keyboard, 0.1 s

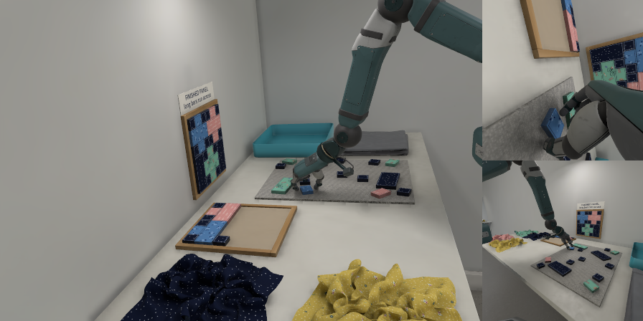R 155 492 1202, 2 86 51, -100 0 4, 28, tips 15 17 124, 15 77 125, 6 44 75. Base. Camera 518, -3 30 95, 99 10 0

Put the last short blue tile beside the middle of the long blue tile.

-
